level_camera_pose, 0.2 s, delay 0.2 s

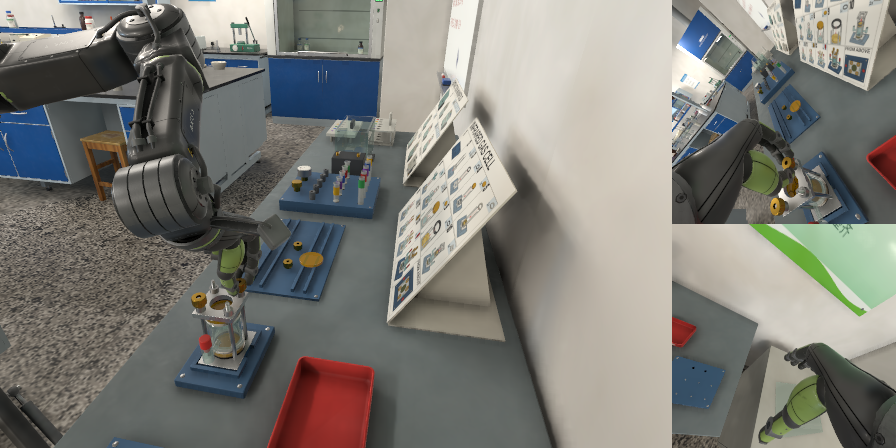R -298 44 40, 0 100 0, 90 0 -44, 96, tips 15 -12 123, 21 106 124, 4 106 125, -13 107 122, -28 104 102. L -133 333 440, -9 99 11, -24 9 -97, 10, tips 14 -33 124, 24 -58 125, 5 -58 125, -10 -43 56, -22 -42 51. Base. Camera 467, 1 48 88, 100 -1 0
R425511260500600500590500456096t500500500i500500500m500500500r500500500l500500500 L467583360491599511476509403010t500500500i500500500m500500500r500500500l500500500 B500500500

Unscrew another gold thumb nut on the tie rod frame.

R426511260500600500590500456096 L467583360487599508512509401008t500501500i500499500m500499500
